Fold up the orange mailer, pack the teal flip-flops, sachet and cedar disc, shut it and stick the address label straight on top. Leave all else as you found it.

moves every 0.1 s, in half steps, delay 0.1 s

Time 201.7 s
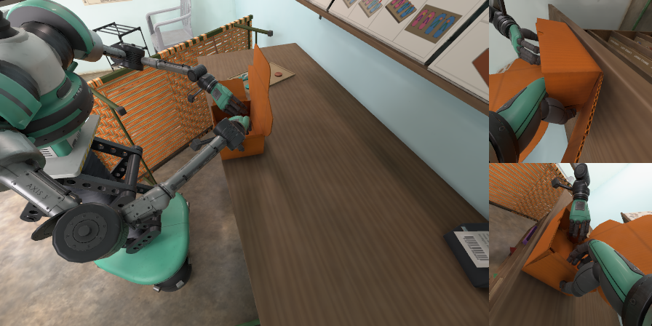C548 R492628389524593527487476596041t515515624i521569625m504572624r488569622l473571609e430589293 L490633441573566516477502597000t512463624i521452618m506449615r488419622l473418610e376595494

Rt500505500i500498500m500499500
R500500503499500499500
R501506501492502490500t501511499i500496499m500499500
R503512497486504479500t501517497i500493498m500497499e501486487
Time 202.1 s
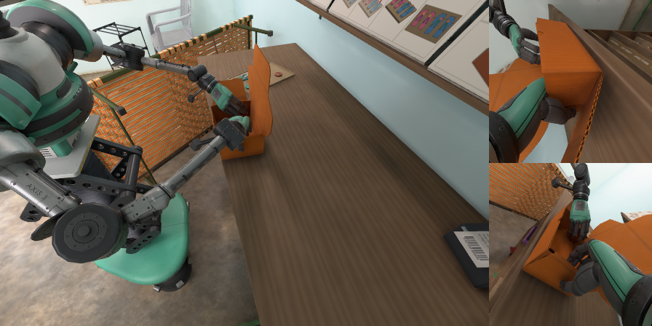C548 R492628389524593526487477596038t515515624i521568625m504570625r488566622l473568609e430589293 L490633441573566516477502597000t512463624i521452618m506449615r488419622l473418610e376595494

R504512496486506474500
R505512494489504474500t501516497i500491499m500495500r500496500l500496500
R505512494490502478500i499492499m500495500r500495500l500495500
R504514493493502481500i499492499r500495500l500495500
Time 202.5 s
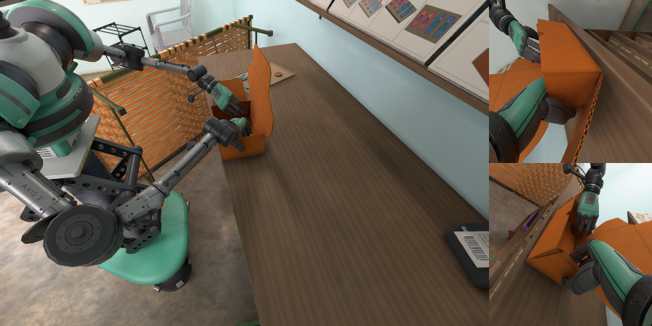C548 R494630387540590516487488598024t515525623i521562624m504566624r488565622l473567609e429587290 L490633441573566516477502597000t512463624i521451618m506449615r488419622l473418610e377596494

R507516493498502482500t500509499i499493499m500495500r500495500l500495500
R507520493500502482500t500508499i500494499m500496500
R504518496t500508499i500494499m500496500r500496500l500496500
R503514497501500496500t501508498i500494498m500496499r500496500l500496500
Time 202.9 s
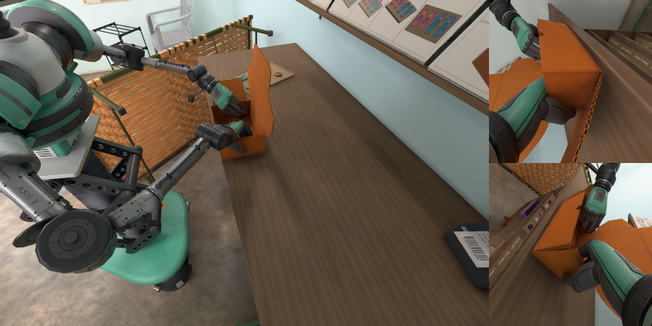C548 R495633386553584513487493599010t515533622i520555623m504560624r488558622l473560609e427587288 L490633441573566516477502597000t512463624i521451618m506449615r488419622l473418610e377596494

Rt501508498i500494498m500496499r500496499l500496500
Ri500493499m500496500r500496498l500499500
R501508499499500501500t502509498r500495498l500498499
Rt502510498m500497500r500496498
